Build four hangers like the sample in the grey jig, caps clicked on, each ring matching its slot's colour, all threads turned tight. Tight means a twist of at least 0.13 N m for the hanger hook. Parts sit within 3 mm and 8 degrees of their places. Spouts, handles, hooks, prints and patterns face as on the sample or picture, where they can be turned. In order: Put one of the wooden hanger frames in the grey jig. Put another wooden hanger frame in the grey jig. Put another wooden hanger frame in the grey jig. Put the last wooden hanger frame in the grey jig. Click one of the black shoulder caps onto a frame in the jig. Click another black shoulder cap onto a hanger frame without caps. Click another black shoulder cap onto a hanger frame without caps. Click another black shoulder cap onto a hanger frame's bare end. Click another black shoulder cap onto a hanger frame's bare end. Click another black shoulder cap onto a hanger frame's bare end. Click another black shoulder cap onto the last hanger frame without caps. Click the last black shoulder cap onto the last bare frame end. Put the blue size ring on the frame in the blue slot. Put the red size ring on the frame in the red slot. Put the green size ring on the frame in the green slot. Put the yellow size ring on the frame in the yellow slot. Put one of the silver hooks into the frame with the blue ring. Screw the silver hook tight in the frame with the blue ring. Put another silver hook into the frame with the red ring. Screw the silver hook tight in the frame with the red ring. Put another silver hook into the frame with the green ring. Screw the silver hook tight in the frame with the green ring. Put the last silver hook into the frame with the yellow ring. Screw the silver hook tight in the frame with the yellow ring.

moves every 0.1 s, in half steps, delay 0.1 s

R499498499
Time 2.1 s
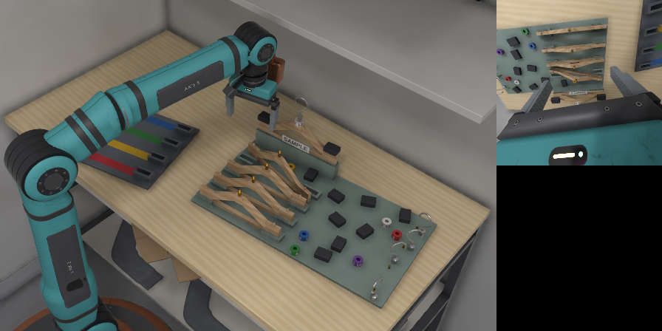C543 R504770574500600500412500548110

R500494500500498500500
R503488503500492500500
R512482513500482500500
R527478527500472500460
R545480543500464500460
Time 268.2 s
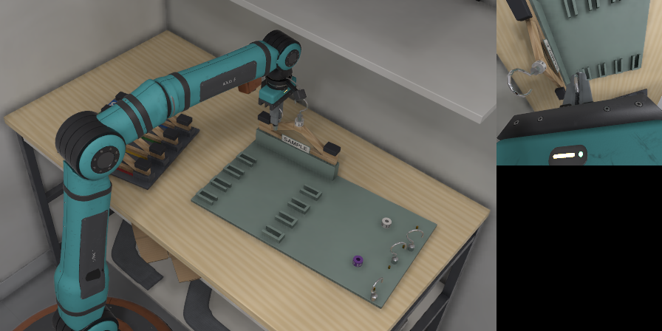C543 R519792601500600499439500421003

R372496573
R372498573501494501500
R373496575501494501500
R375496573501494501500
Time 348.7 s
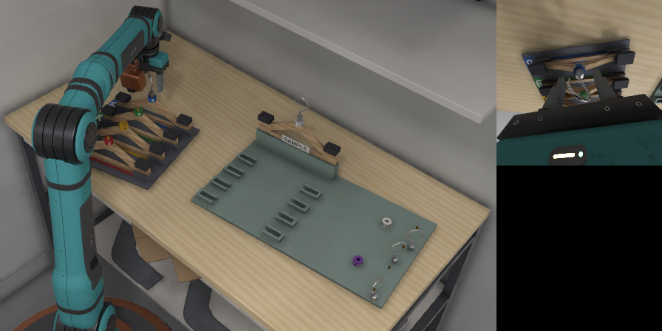C543 R430807656500600500592500462041

R500498497500500500470
hold
hold
hold
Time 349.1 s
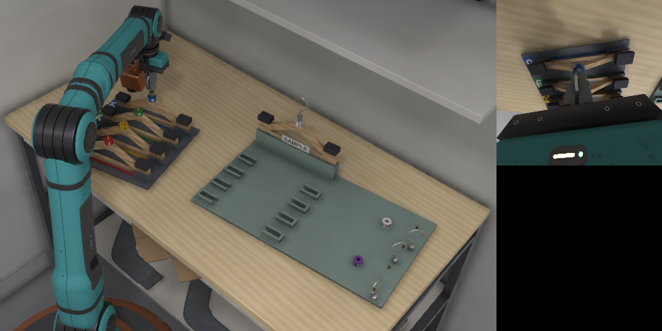C543 R430807656500600500592500462003

hold
R500498497500544500500
R500500497500588500500
R500500497500622500500
R500500497500634500500
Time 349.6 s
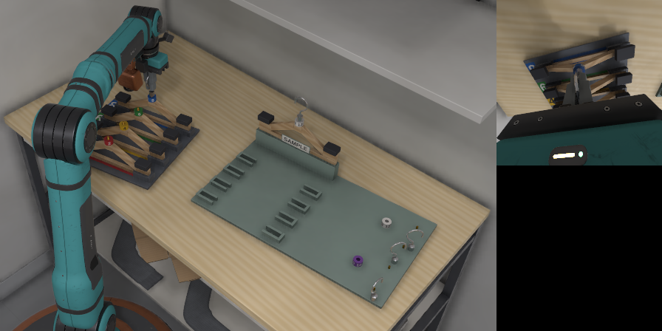C543 R430807656500600500583500445003

R500500497501636501500
R500500497501638501500
R500500497501638501500
R501500499501640501500
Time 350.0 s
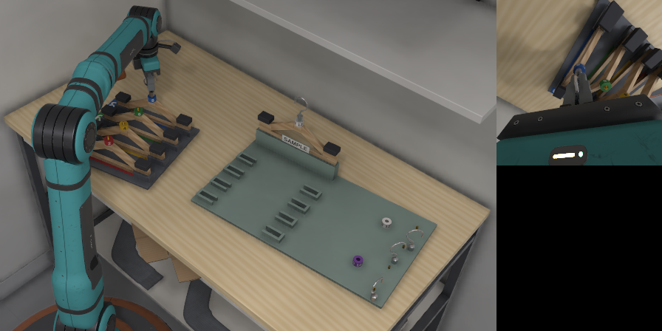C543 R430807656501600500522500402003

R501502499501640501500
R501502499501640501500
R500502497501638501500
R500502497503638500500
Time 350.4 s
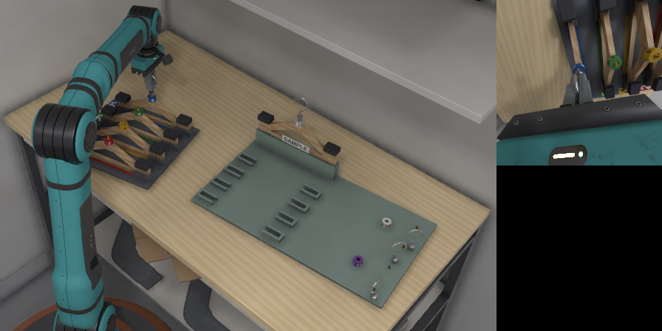C543 R430807656501600499445500416003

R500502497503638500500
R500502497503640500500
R501502499501640501500
R501502499501640501500
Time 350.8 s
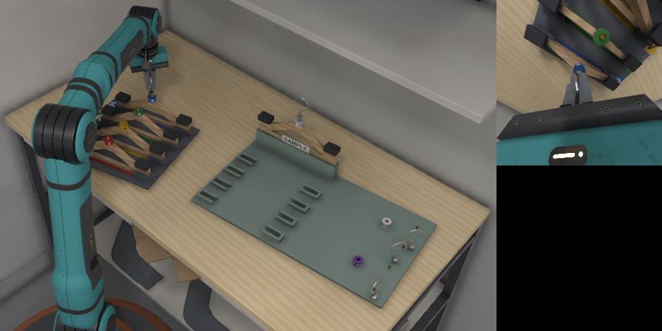C543 R430807656500600500402500480003

R501502499501638501500
R500502497501638499500
R500502497501638499500
R500502497501640499500
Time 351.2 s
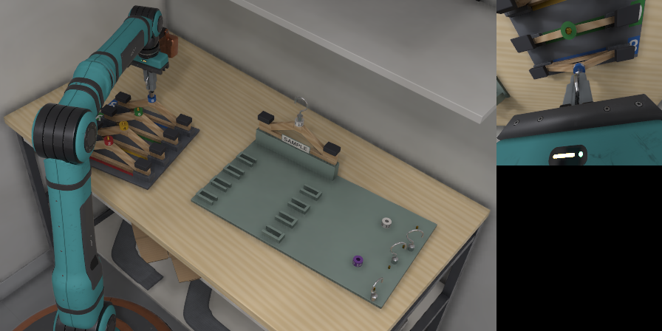C543 R430807656500600500417500555003

R499502499500640500500
R499502499500640500500
R500502500500638500500
R499502499499638499500
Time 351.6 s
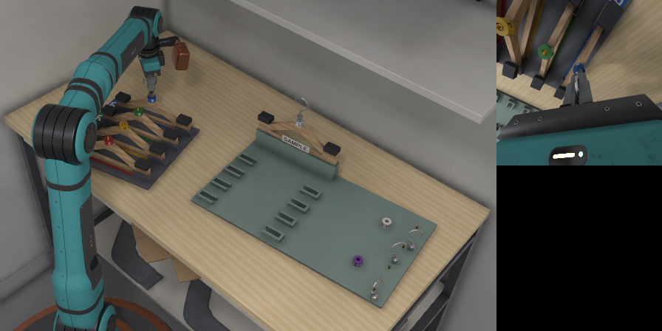C543 R430807656499600500481499598003

R500502500499638499500
R499502499499640499500
R500502497499640499500
R500502497499640499500
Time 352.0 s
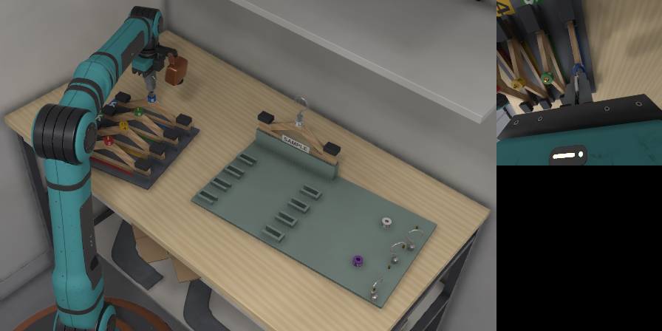C543 R430807656499600501556500583003

R500502497499638499500
R500502500499630499540
R500502500499594499540
R500502497500552500540
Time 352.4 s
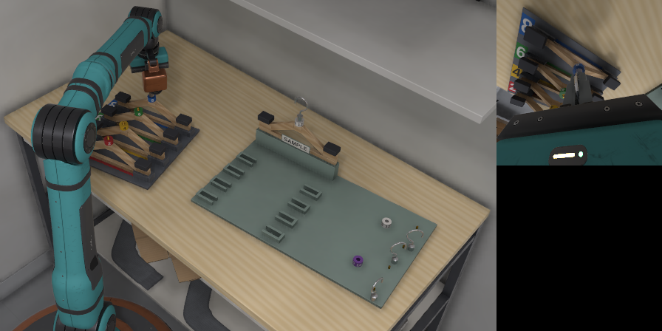C543 R430807656500600501598500519007

R500498497500520500527
hold
R500496497
R500496497500494500500
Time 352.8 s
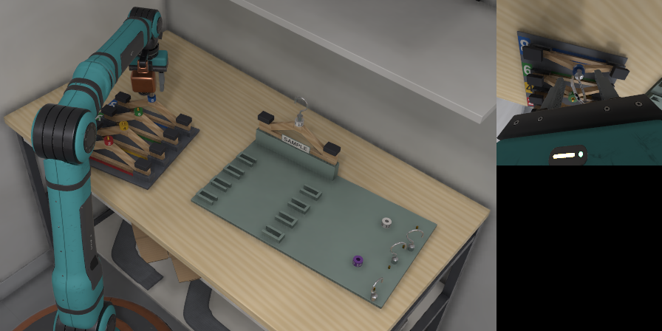C543 R430808656500600500600500496056

R500496497500456500500
R500494497500414500500
R501496499500382500500
R500496497500368500500
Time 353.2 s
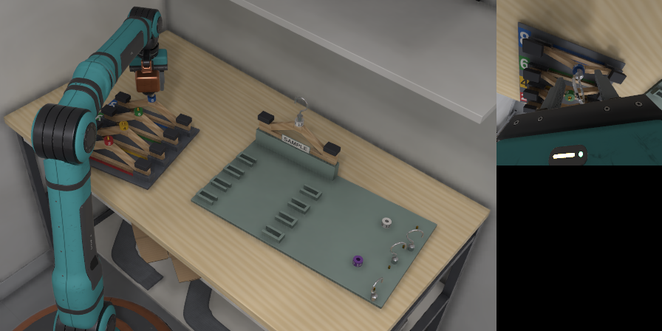C543 R430808656500600500599500516056

R500496497500362500500
R500496497500360500500
R500496497500360500500
R500498497501362499500
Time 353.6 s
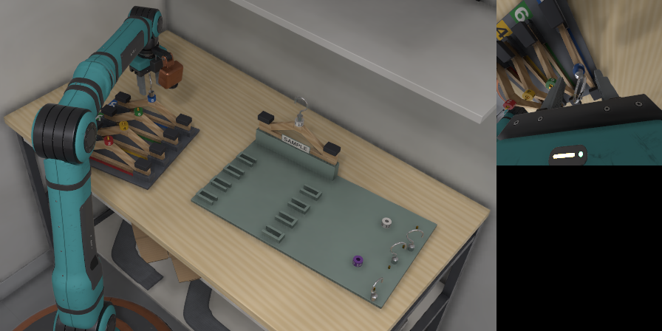C543 R430807656500600500560500580056

R500498497501362499500
R500498497501362499500
R501498499500362500500
R500498500500362500500
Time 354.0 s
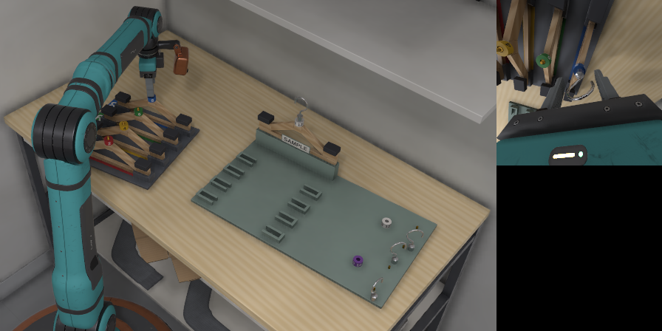C543 R430807656500600500486500599056

R500498497500362500500
R500496497500360500500
R500496497500360500500
R500496497500362500500
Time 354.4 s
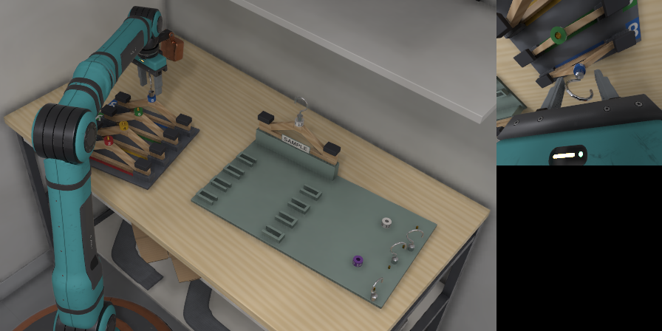C543 R430807656500600500420500560056

R500498497500362500500
R500498497501362501500
R501498499501362501500
R501498499500362500500
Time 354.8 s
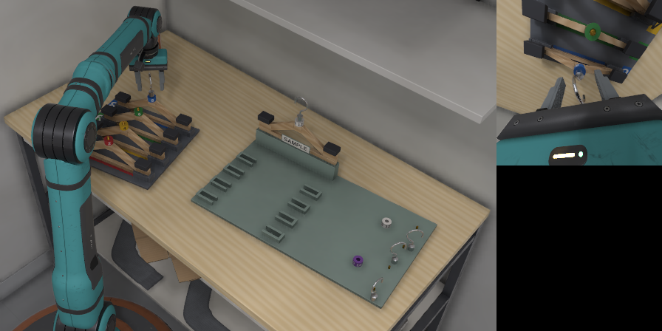C543 R430807656500600500401500485056

R500498497500362500500
R500498497500360500500
R500496497500360500500
R501496499500362500500
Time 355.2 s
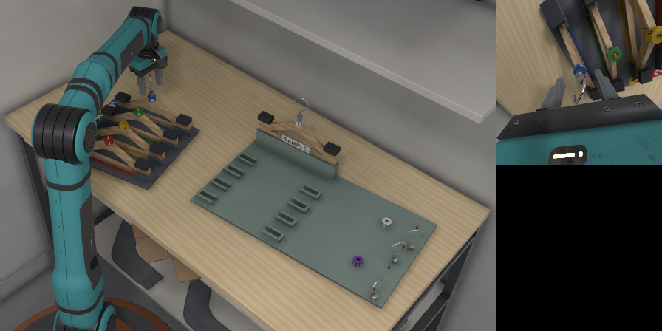C543 R430807656500600500441500419056

R500496497500362500500
R500498497500362500500
R500498497500362500500
R499498499500362500500
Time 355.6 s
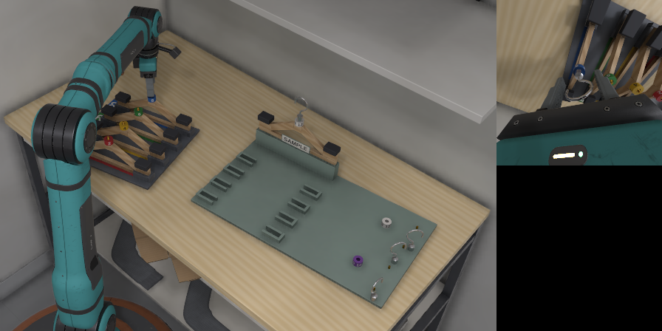C543 R430807656500600500516500401056

R500498500499360499500
R501498499499368499500
R500498497500404500500
R500496497500448500500
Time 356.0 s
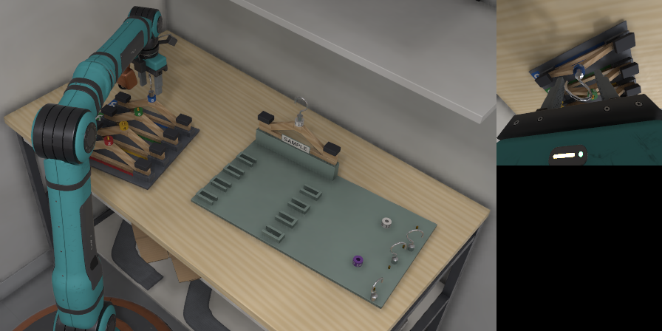C543 R430807656500600500581500442056

hold
R500496497500496500460
R500498497500500500460
R500498497500500500460
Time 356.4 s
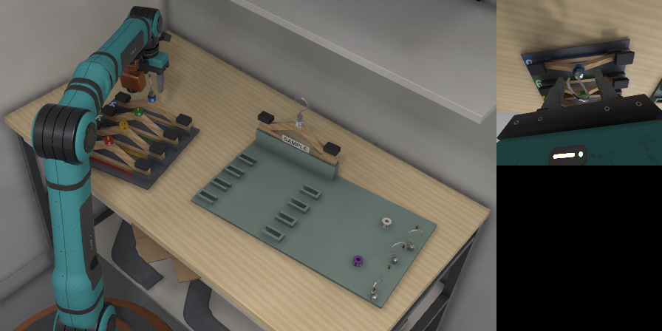C543 R430807656500600500592500462045

R500498497500500500476
hold
hold
hold
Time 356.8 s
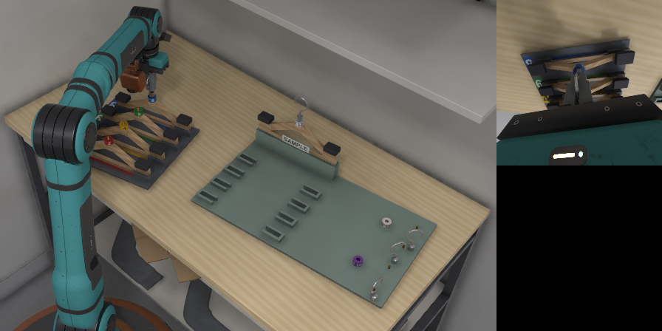C543 R430807656500600500592500462003

hold
R501498499500544500500
R500500500500588500500
R500500500500622500500
R500500497500634500500
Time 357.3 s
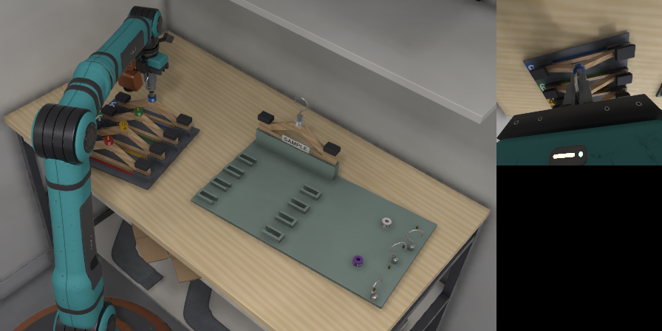C543 R430807656500600500583500445003

R500500497501636499500
R500500497501638499500
R500500497500638500500
R501500499501640501500
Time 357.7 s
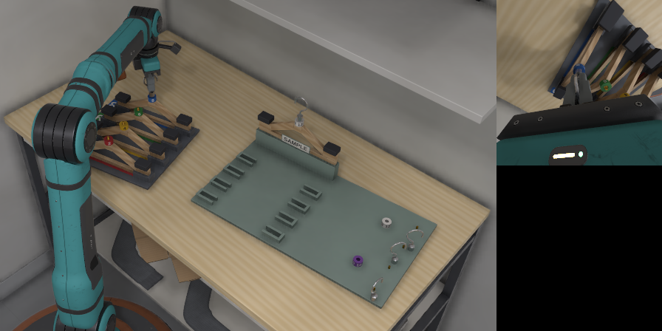C543 R430807656500600500522500402003

R501502499501640501500
R500502497500638500500
R500502497500638500500
R500502497500638500500
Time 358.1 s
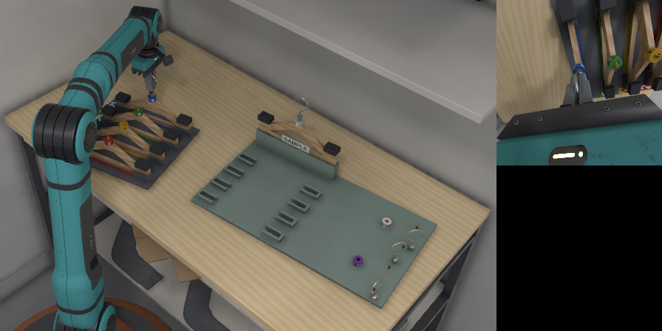C543 R430807656500600500445500416003

R500502497500640500500
R500502497500640500500
R500502497500638500500
R500502497500638500500
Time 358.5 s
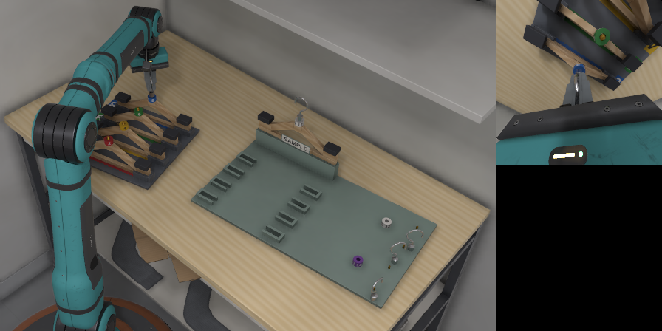C543 R430807656500600500402500480003

R500502497500638500500
R500502497500640500500
R500502497500640500500
R500502497500638500500
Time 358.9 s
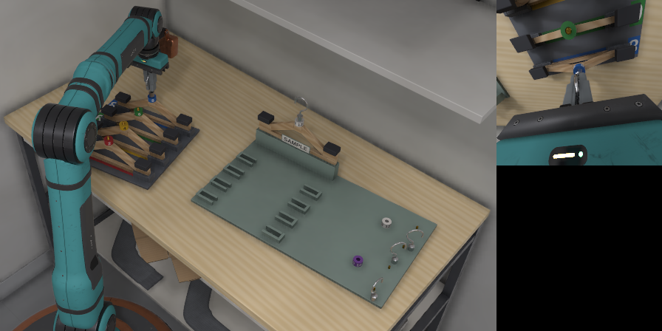C543 R430807656500600500417500555003

R499502499500638500500
R499502499500638500500
R499502499500640500500
R499502499500640500500
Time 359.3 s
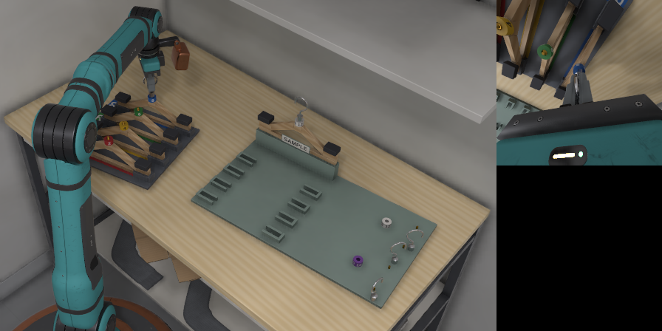C543 R430807656500600500481500598003

R499502499500638500500
R499502499500638500500
R499502499500638500500
R499502499500640500500
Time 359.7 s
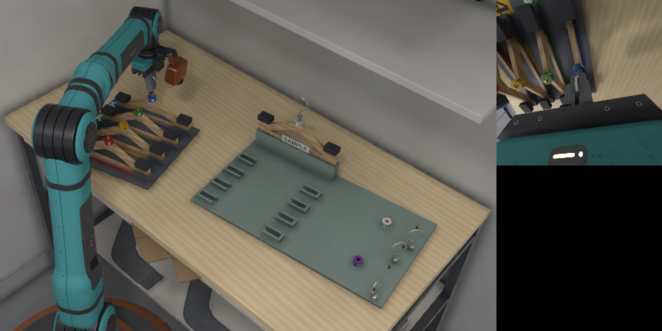C543 R430807656500600500556500583003

R499502499500640500500
R500502500500632500540
R500502500500594500540
R500500497500552500538
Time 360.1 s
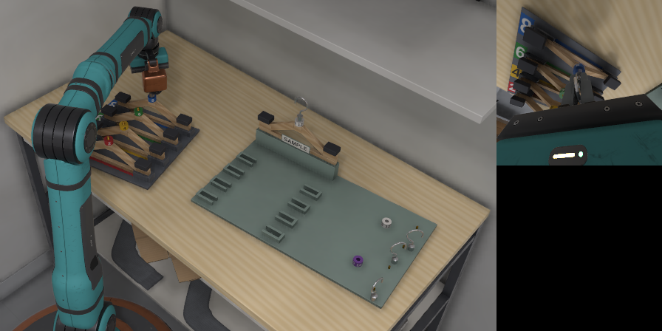C543 R430808656500600500598500518018

hold
hold
hold
R501496499500492500500
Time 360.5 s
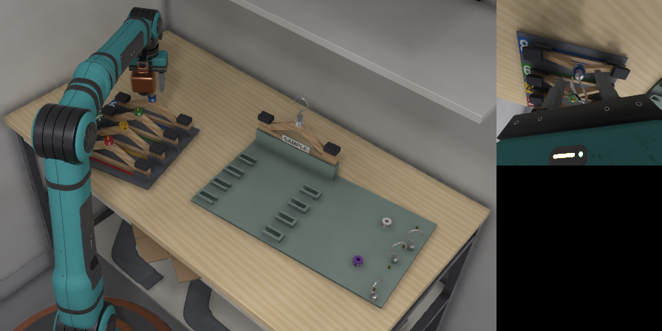C543 R430808656500600500600500496056

R501496499500456500500
R501494499500414500500
R500496497500382500500
R499496499500368500500
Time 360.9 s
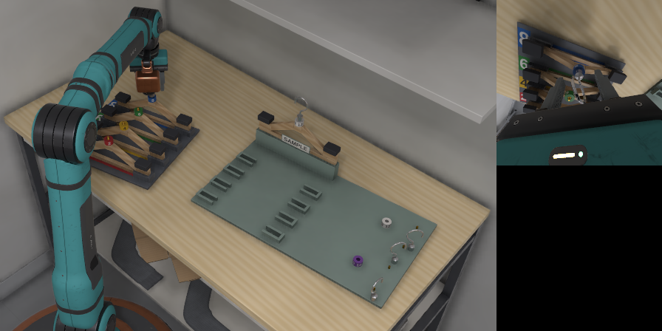C543 R430808656500600500599500516056

R499496499500362500500
R499496499500362500500
R500498497500360500500
R500498497500362500500
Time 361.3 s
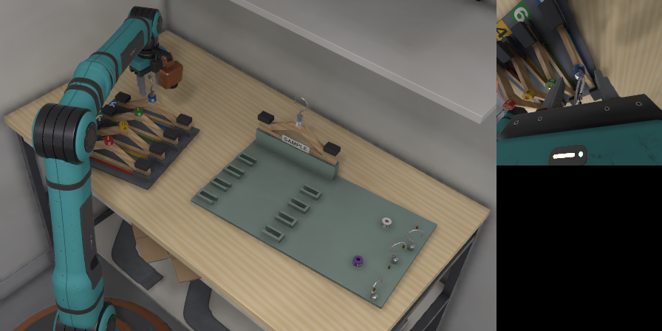C543 R430808656500600500561500580056

R500498497501362499500
R500498497503362500500
R500496497501360501500
R500496497500360500500
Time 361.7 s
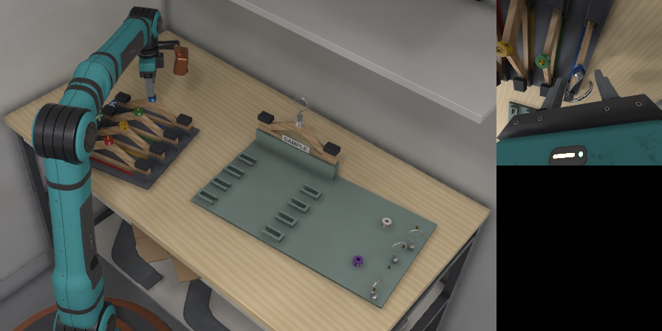C543 R430808656500600500486500599056

R501496499500362500500
R500498497501362499500
R500498497500362500500
R500498497500362500500
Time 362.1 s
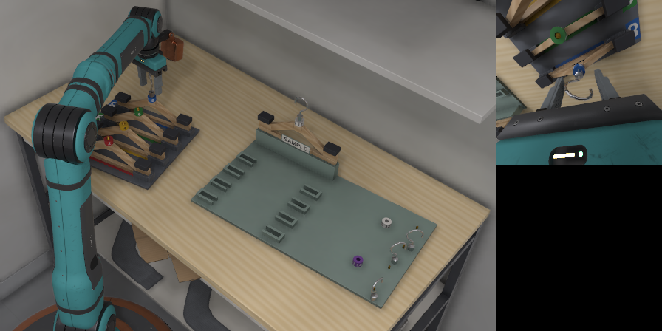C543 R430808656500600500420500560056

R500498497500362500500
R501498499500362500500
R500496497500360500500
R500496497500360500500
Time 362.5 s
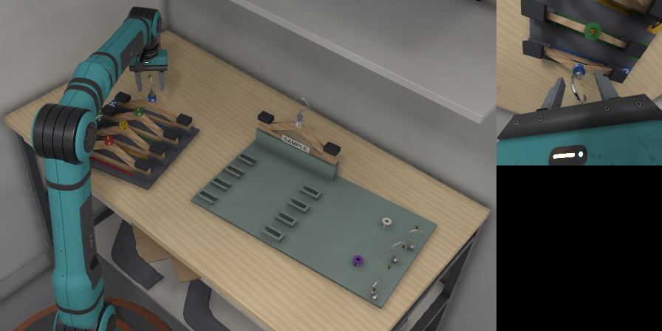C543 R430808656500600500401500485056

R500498497500362500500
R501498499500362500500
R501498499500362500500
R501496499500362500500
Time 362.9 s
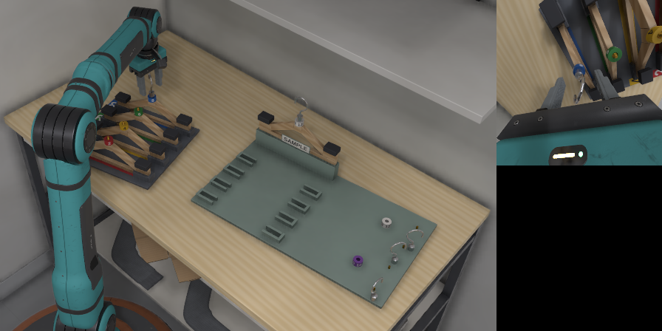C543 R430808656501600500441501419056

R500496497499362501500
R500496497499360501500
R500498497500360500500
R500498497500362500500
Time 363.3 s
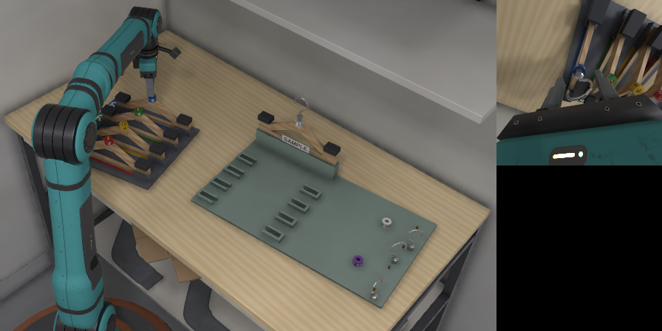C543 R430808656500600500516500401056

R500498497500362500500
R500498497499368499500
R501498499500404500500
hold
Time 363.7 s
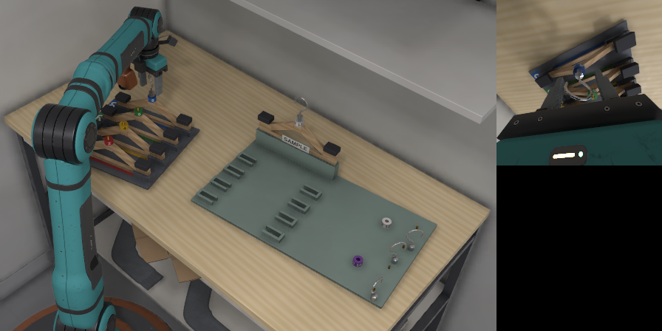C543 R430808656500600500581500442056

hold
R499498499500496500460
R499498499500500500460
R500498497500500500460
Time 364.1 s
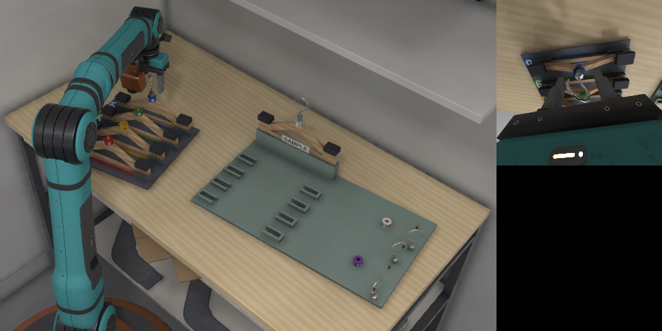C543 R430808656500600500592500462043

R500496497500500500478
hold
hold
hold
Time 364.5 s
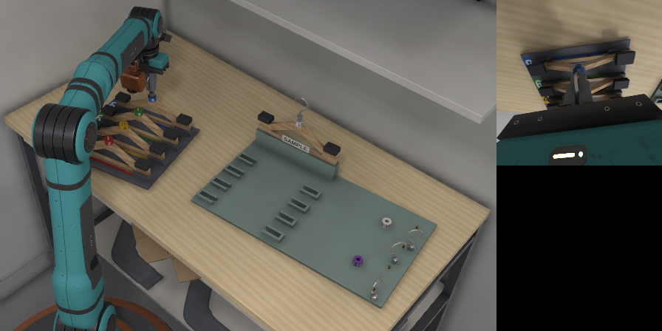C543 R430808656500600500592500462003

hold
R500498497500546500508
R500500497500592500500
R500500497500628500500
R500502497500640500500
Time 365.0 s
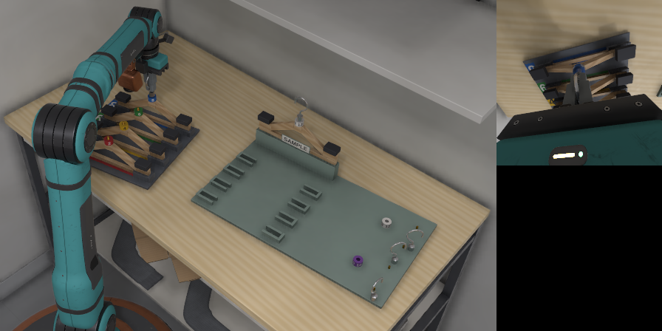C543 R430808656500600500583500444004

R501502499501644501500
R501502499501646501500
R501502499501648501500
R500504497501648501500
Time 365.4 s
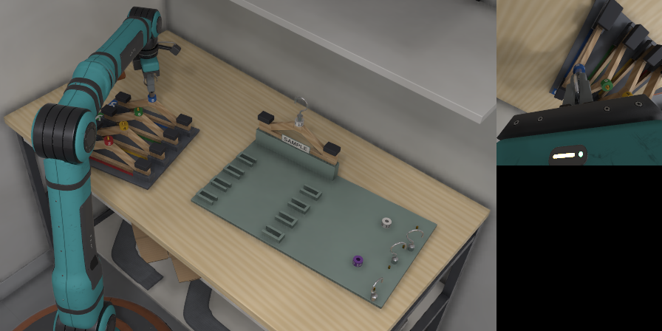C543 R430808656501600500517500401004

R500504497501646501500
R502504496501646501500
R503504497501646501500
R503504497501646501500
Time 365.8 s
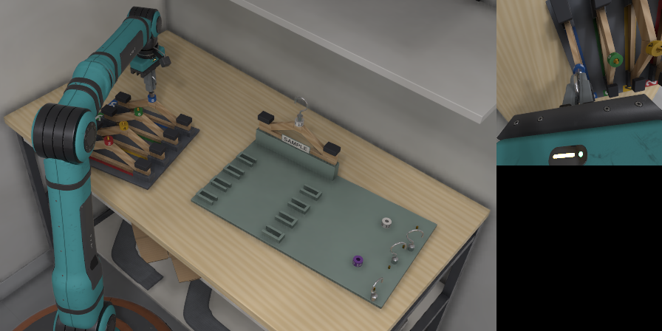C543 R429808656501600499438500422004

R500504497503646500500
R500504497503646500500
R500504497503646500500
R501504499501646501500
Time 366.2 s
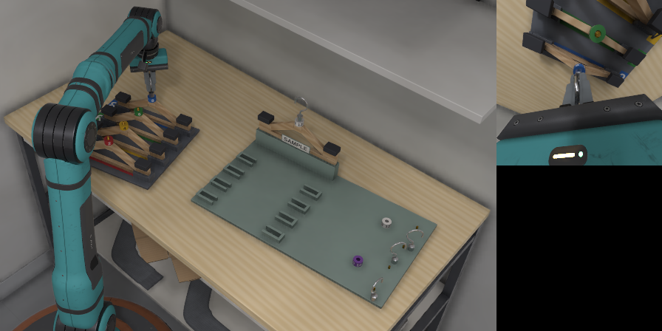C543 R430808656500600500400500493004

R501504499501646501500
R500504497500648500500
R500504497500648500500
R499504499500646500500
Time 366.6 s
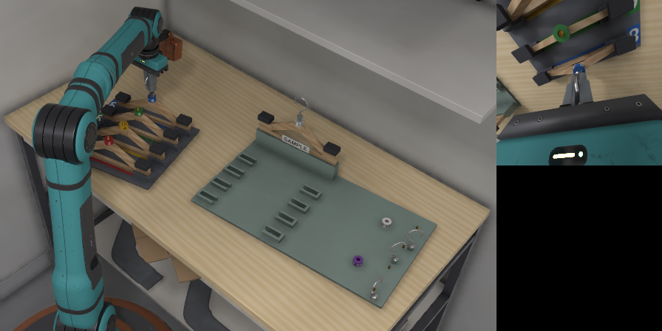C543 R430808656500600500428500569004

R499504499500646500500
R499504499500646500500
R499504499499646499500
R499504499499638499500
